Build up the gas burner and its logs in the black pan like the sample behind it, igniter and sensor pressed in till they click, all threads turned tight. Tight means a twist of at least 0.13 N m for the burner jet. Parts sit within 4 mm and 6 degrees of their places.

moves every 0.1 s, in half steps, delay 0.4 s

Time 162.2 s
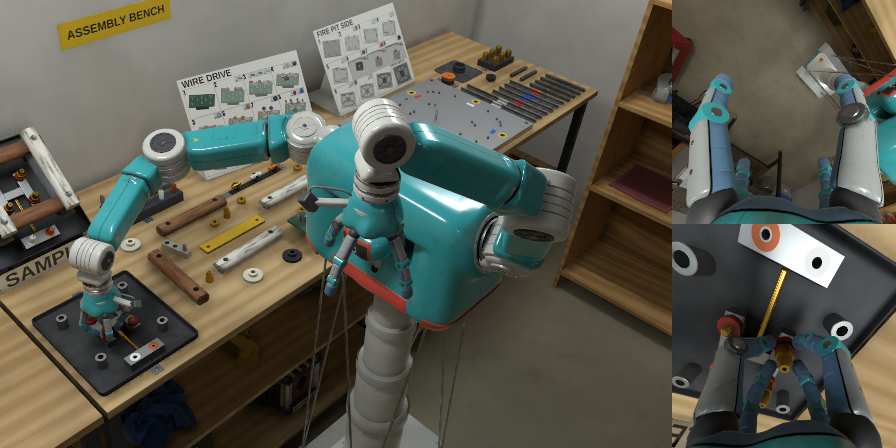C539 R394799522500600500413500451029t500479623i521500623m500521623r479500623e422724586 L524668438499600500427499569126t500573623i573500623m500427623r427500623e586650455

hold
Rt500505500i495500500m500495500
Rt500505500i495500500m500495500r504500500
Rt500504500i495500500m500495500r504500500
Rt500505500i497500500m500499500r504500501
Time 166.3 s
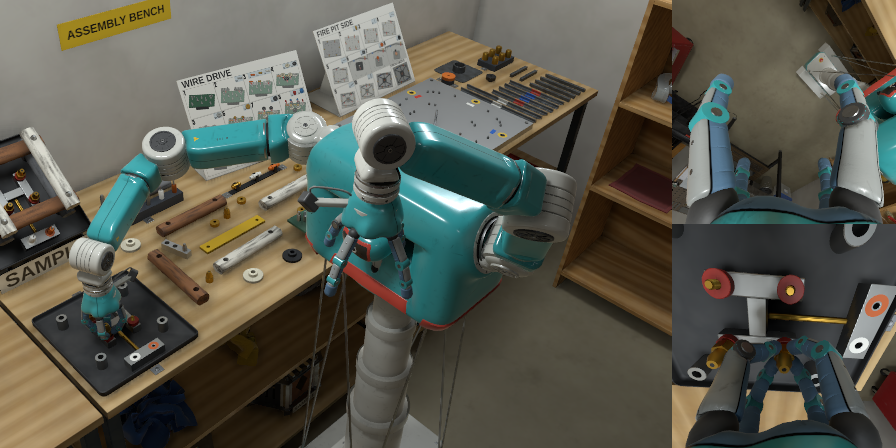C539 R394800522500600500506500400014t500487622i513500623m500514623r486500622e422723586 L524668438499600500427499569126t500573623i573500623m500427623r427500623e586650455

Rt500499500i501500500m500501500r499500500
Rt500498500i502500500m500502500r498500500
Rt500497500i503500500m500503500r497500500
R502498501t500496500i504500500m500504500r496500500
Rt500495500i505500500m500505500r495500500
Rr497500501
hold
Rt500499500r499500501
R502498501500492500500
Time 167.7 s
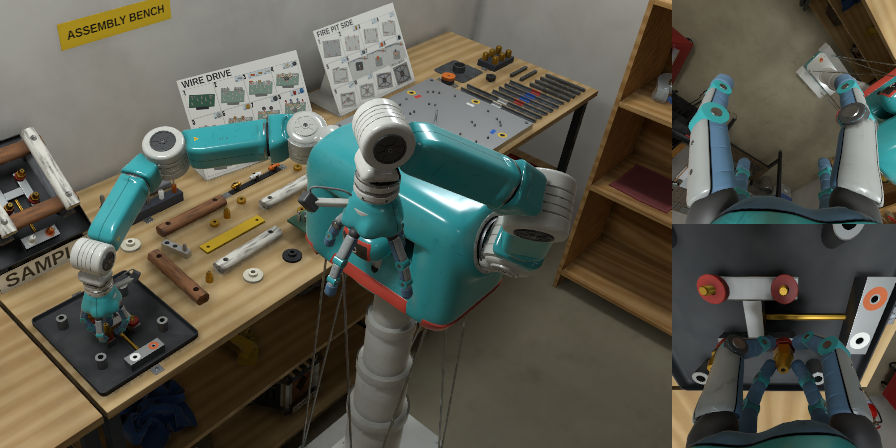C539 R394800522500600499509499400030t500479623i521500623m500522623r479500623e421723586 L524668438499600500427499569126t500573623i573500623m500427623r427500623e586650455

R502496501500394500500
R502496501500394500500
R502496501500396500500
R502498501500396500500
R501498503500394500500
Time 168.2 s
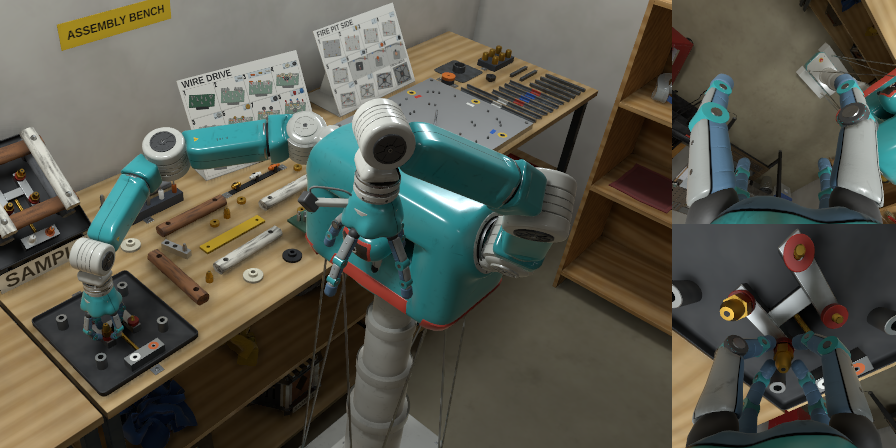C539 R394800522500600499587500451030t500479623i521500623m500522623r479500623e422723586 L524668438499600500427499569126t500573623i573500623m500427623r427500623e586650455

R501496503500394500500
R502496501500394500500
R502498501500394500500
R502498501500394500500
R499496502500394500500
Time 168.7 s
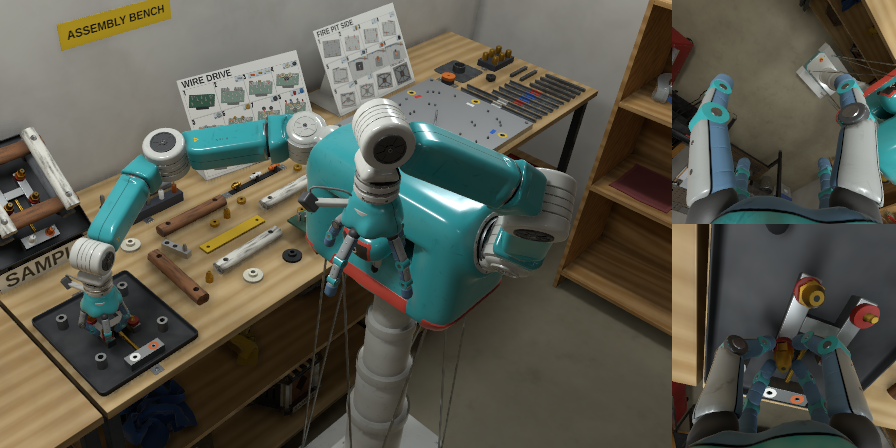C539 R394799522500600499588500547030t500479623i521500623m500522623r479500623e422724586 L524668438499600500427499569126t500573623i573500623m500427623r427500623e586650455

R502496501500394500500
R502498501500394500500
R502498501500394500500
R499498502500394500500
R501498503500394500500
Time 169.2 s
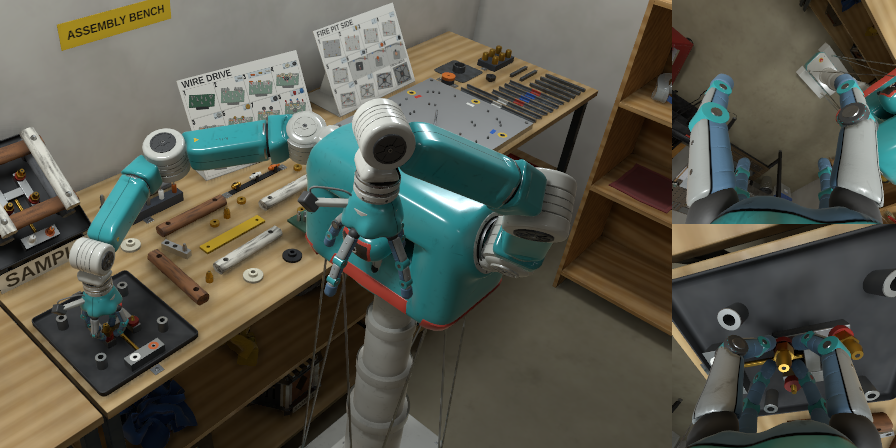C539 R394799522500600500508500600030t500479623i521500623m500522623r479500623e422724586 L524668438499600500427499569126t500573623i573500623m500427623r427500623e586650455

R502496501500396500500e499494497
R502496501500394500500
R500496500500394500500
R501498503501394498500
R501498503501396498500
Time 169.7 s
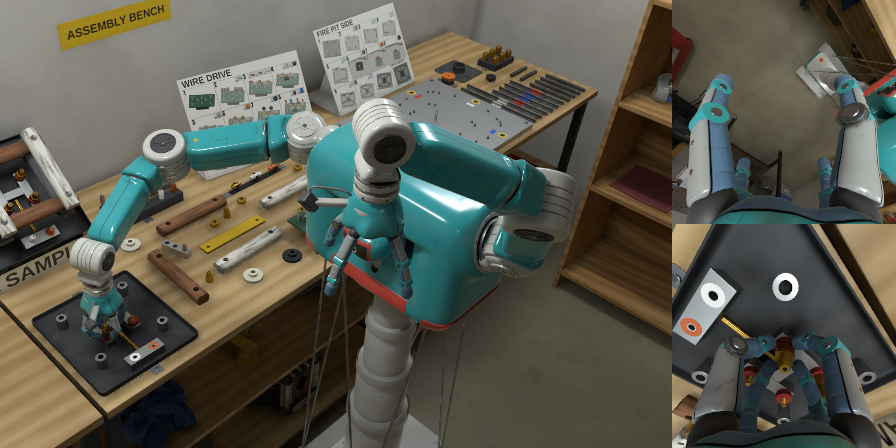C539 R394800522500600500420500560030t500479623i521500623m500522623r479500623e422725586 L524668438499600500427499569126t500573623i573500623m500427623r427500623e586650455

R502496501500402500500
R502496501500438500500
hold
hold
hold
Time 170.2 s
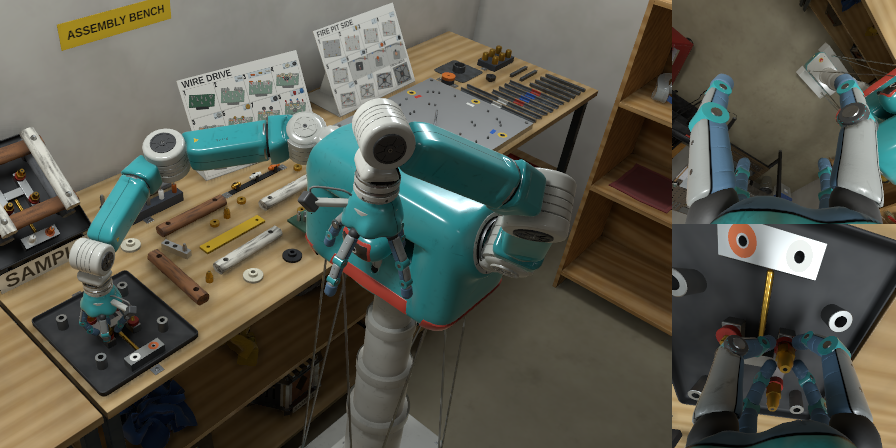C539 R394800522500600500406500465030t500479623i521500623m500522623r479500623e422724586 L524668438499600500427500569126t500573623i573500623m500427623r427500623e586650455

Rt500505500i495500500m500494500r506500500
hold
Rt500505500i495500500m500494500r506500500
Rt500505500i495500500m500494499r506500499
Rt500505500i495500500m500499499r506500499
Rt500505500i500500499r501500499
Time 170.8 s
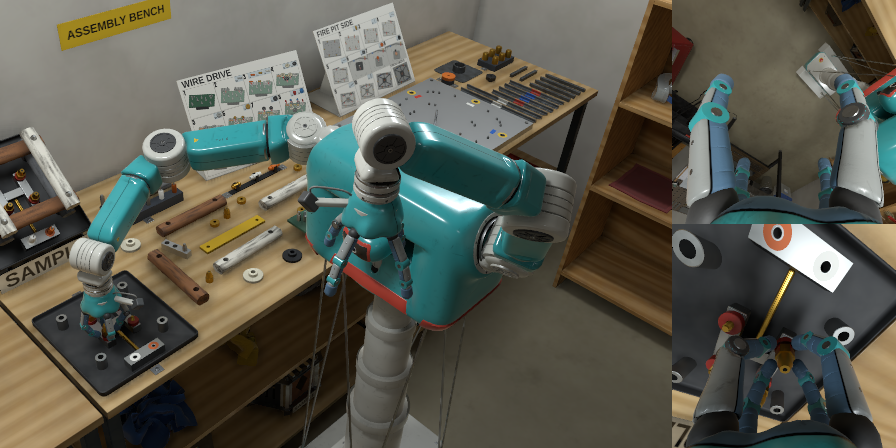C539 R394799522500600500414500449025t500481623i519500623m500520624r481500624e422724586 L524668438499600500427499569126t500573623i573500623m500427623r427500623e586650455

Rt500507496i488500494m500486494r512500494
Rt500514490i477500485m500474485r524500485
Rt500520485i469500478m500467477r531500477
Rm500469478r530500478
R502496501499524502500t500519487
R502496501499568502500i471500480
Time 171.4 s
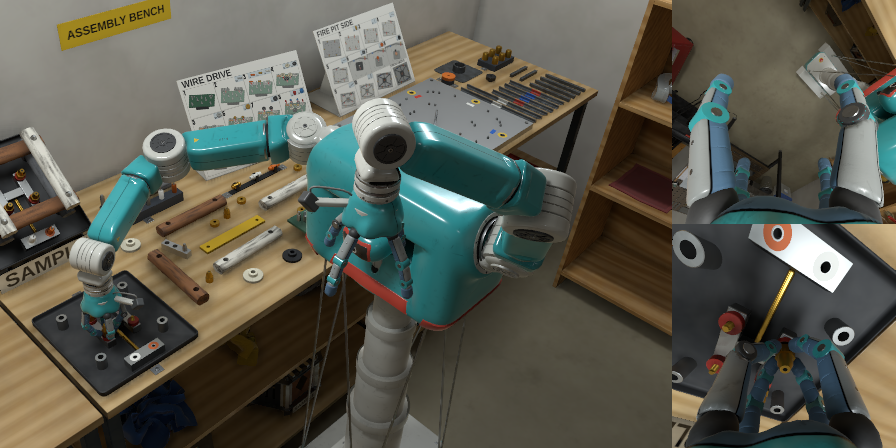C539 R394799522500600500414500449016t500487624i516500623m500517623r486500623e422724586 L524668438499600500427499569126t500573623i573500623m500427623r427500623e586650455

R500496500498598499500
R500496500498608499500
R502496501500608500500
R501496503500608500500
R501496503500610500500
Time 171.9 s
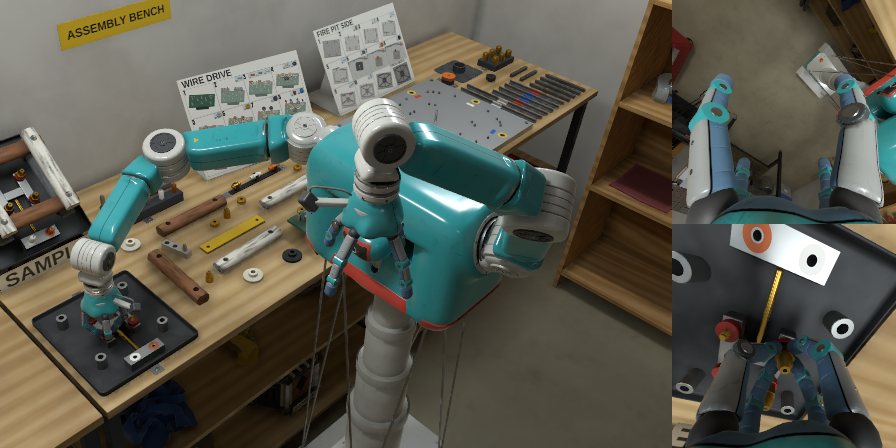C539 R394800522499600500404499471014t500488622i514500622m500515623r487500623e422724586 L524668438499600500427499569126t500573623i573500623m500427623r427500623e586650455

R501496503500608500500
R501496503500608500500e500492500
R501496503500608500500
R501496503500610500500
R501496503500610500500
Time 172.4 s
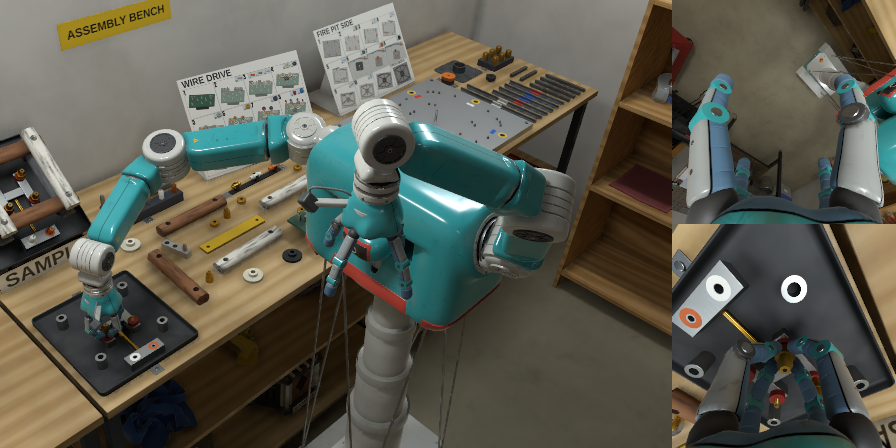C539 R394800522500600499426500567014t500488622i514500622m500515623r487500623e422725586 L524668438499600500427499569126t500573623i573500623m500427623r427500623e586650455

R503496503500610500500
R503496503500608500500
R503496503502608501500
R503496503502608501500
R503496503500608500500
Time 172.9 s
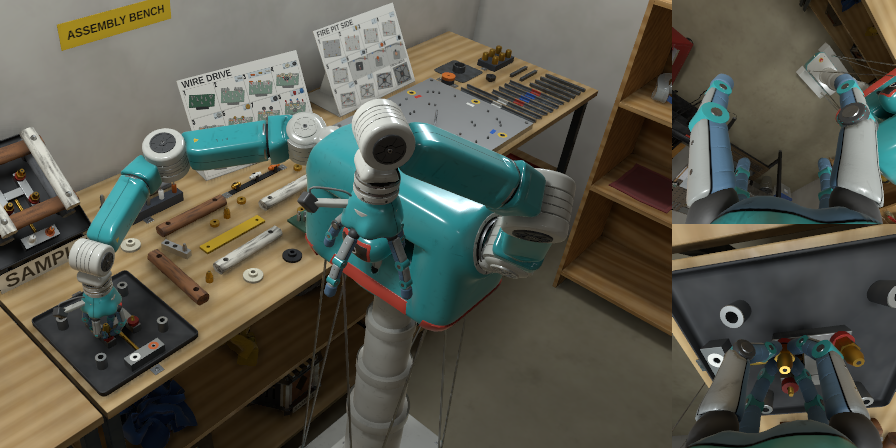C539 R394800522500600499520501598014t500487622i514500622m500515623r487500623e422724586 L524668438499600500427499569126t500573623i573500623m500427623r427500623e586650455

R503496503500608500500
R503496503500610500500
R504496502500610500500
R504496502500608500500
R504496502500610500500
